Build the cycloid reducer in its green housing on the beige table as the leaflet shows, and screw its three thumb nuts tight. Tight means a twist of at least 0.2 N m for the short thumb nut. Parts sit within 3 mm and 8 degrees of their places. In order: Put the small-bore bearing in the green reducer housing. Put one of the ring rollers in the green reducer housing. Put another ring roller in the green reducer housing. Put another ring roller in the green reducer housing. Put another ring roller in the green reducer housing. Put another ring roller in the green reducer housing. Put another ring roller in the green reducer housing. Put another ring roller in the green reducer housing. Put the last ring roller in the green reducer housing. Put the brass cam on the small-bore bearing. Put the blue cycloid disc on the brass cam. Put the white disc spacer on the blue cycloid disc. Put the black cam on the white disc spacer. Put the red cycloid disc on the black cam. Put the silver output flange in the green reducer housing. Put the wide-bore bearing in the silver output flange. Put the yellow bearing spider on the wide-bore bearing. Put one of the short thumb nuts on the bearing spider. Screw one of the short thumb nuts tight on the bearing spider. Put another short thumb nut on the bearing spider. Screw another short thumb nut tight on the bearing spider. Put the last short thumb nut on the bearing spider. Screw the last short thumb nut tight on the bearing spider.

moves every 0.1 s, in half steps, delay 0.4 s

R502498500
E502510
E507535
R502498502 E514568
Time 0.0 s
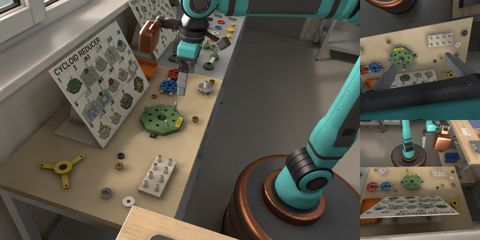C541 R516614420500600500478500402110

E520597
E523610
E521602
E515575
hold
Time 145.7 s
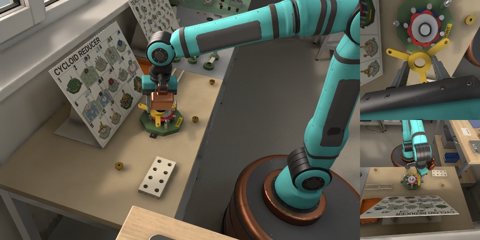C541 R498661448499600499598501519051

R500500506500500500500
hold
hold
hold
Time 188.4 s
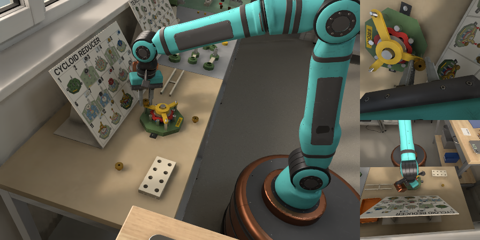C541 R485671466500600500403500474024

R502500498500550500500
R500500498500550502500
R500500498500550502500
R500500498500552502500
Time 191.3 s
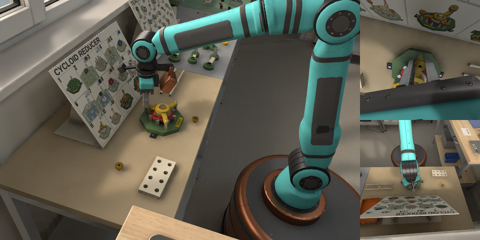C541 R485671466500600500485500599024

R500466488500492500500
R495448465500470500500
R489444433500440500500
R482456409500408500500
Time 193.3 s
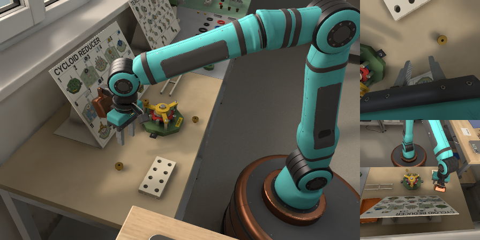C541 R474671415500600500456501410040

hold
hold
hold
R500498502498500500500
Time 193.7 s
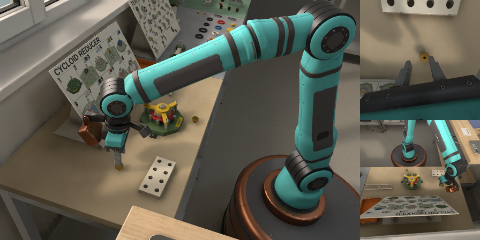C541 R471678401500600500495500400040

hold
hold
R502510502
R502522502
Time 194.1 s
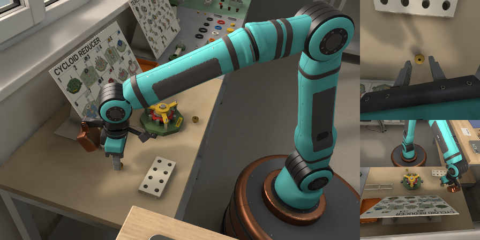C541 R471679399500600501497501400040

R502530502
R502528500
hold
R502506500
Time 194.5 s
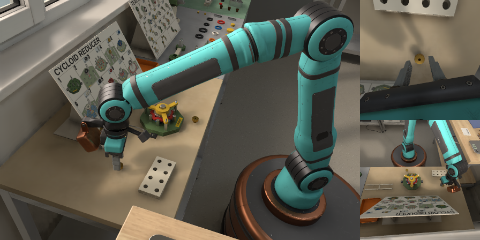C541 R471680399500600500498500400040

hold
R502498502500500502460
hold
hold
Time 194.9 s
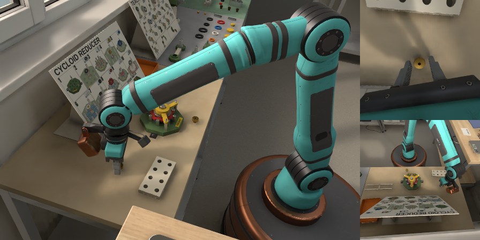C541 R471684399500600500498500400040

hold
hold
hold
hold
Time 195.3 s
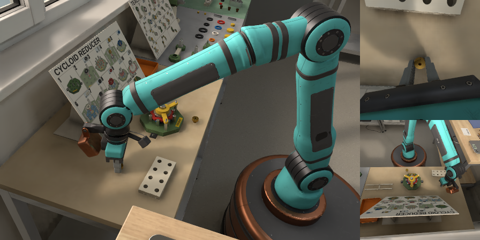C541 R471685399500600500498500400024

hold
R502496502
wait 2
R510480512500494500500
R521464526500482500500
R537450549500450500500
R552448566500414500500
R555454572500386500500
R554462568500372498500
R549468562501368498500
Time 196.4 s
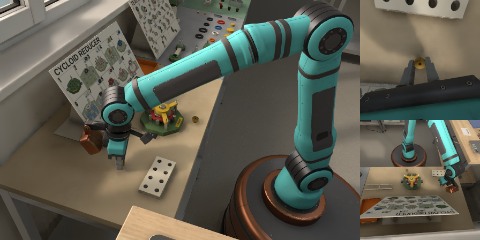C541 R472683401500600500501500400024

R544474558501366498500
R542474555500366500500
R543476553500366500500
R542478553500366500500
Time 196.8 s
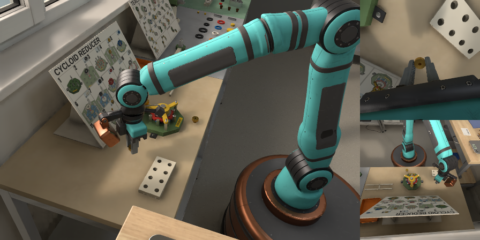C541 R481675412500600500560500420024

R542478553500364500500
R543480555502364500500
R546480557502364500500
R548478561502366501500
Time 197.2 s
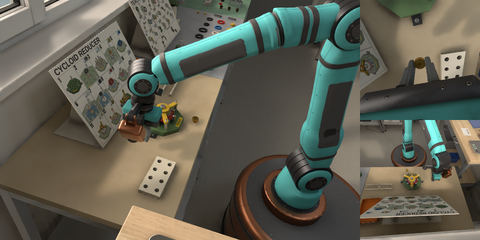C541 R487671421500600500598500482024

R553478567501374498500
R555480572501388498500
R552484569502414499500
R546492559502444499500
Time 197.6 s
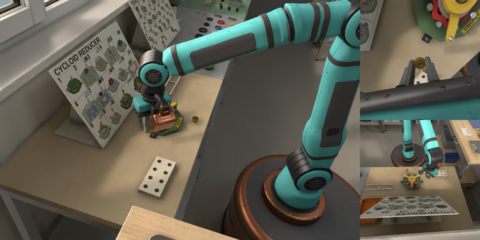C541 R494668430499600500583501555024

R534496540
R518498521500488500500
R509500508500496500500
hold
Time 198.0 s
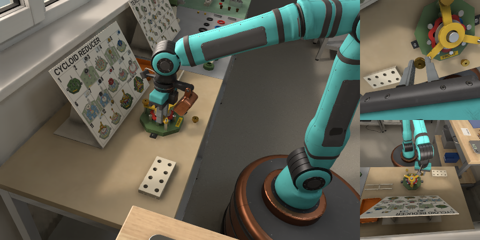C541 R501666440500600500542500591024

hold
hold
hold
hold
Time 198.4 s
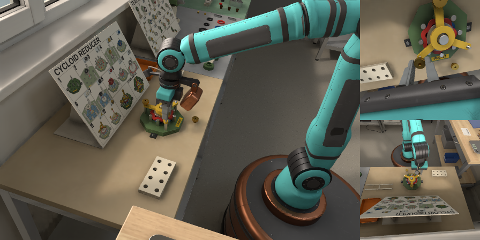C541 R505666445500600500530500596024

R503500501
R503502501
R503506501
R501508502
R501508502
R500508500
R502498499
hold
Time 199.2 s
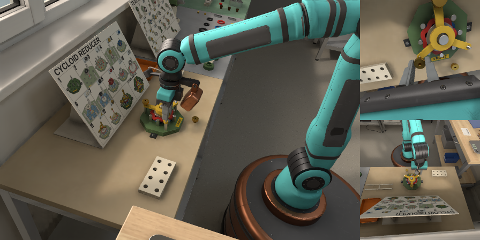C541 R505666445500600500530500595024

hold
hold
hold
hold
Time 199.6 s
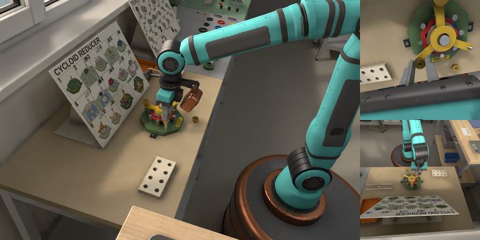C541 R505667445500600500530500595024

R501494502
R501492502
hold
R502494499
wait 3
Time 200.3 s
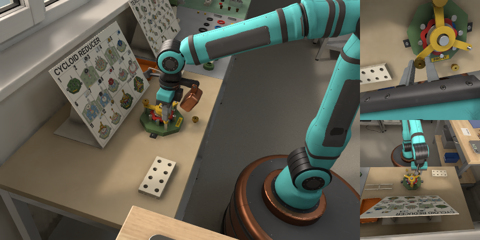C541 R505667445500600500530500595024

hold
R502498499
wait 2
R502498499
hold
R502500499
R502504499
R502506499
R502508499
R502506499
R503504501
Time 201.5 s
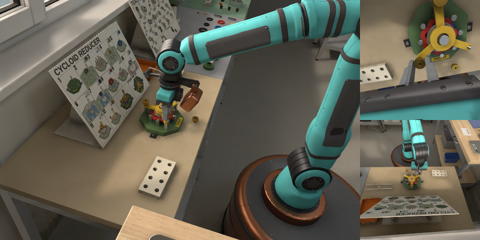C541 R505667445500600500530500595024

hold
hold
R501500502500546500500
R501500502500590500500
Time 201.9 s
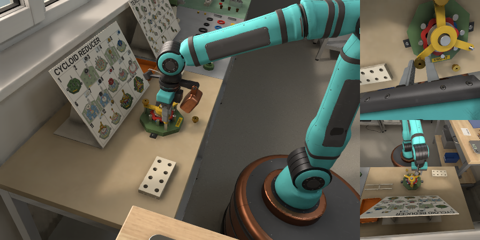C541 R505668444500600500530500595024

R501500502500628500500
R501500502500642500500
R501500502500646500500
R502500501500646500500
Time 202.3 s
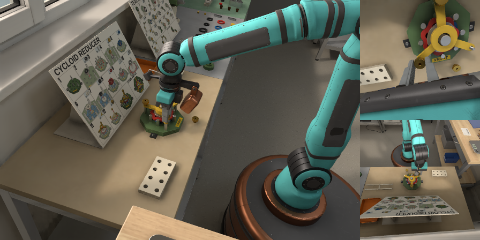C541 R505668444500600500533500594024

R502500501500646500500
R501500502500646500500
R502500502500646500500
R502500502500648500500
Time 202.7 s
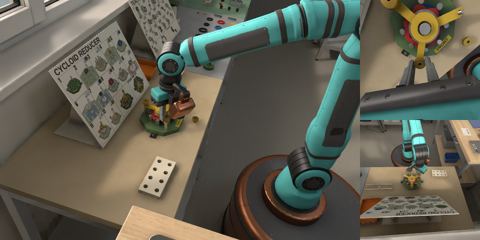C541 R505668444500600500588500547024

R503500501500648500500
R504500502500648500500
R503500503500646500500
R503500502500646500500
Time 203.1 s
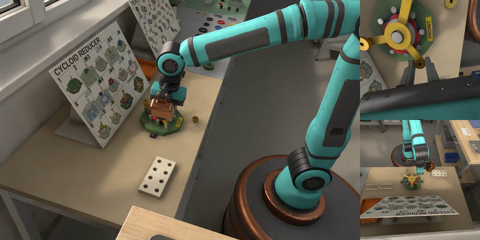C541 R505669444500600500595500469024

R504500502500646500500
R504500501500646500500
R504500500500646500500
R504500501500648500500
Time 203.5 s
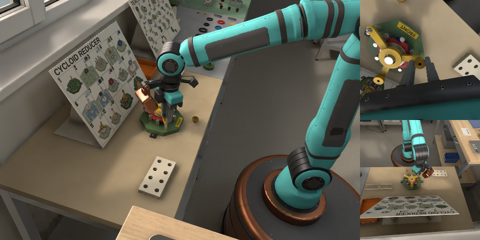C541 R505669444500600500542500409024

R503500501500648500500
R503500501499648498500
R503500500499646499500
R503500499498646499500
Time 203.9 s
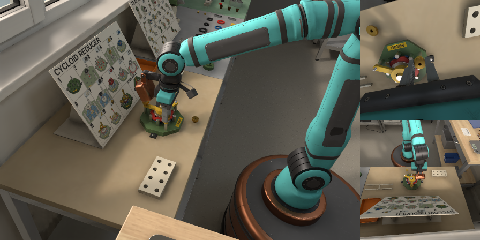C541 R505669445499600500463500407024

R502500501500646500500
R502500500500646500500
R502500500500646500500
R502500500500646500500
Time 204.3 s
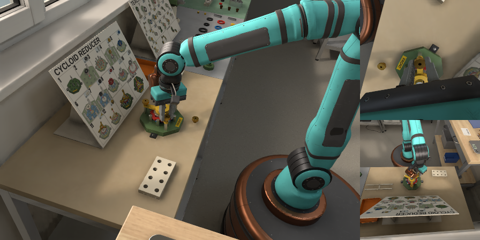C541 R505669445500600500407500464024

R502500499500646500500
R502500499500644500500
R502500501500624500500
R502500501500582500500
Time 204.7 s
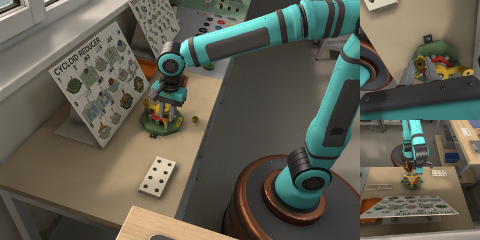C541 R505669445500600500410499543024

hold
hold
hold
hold
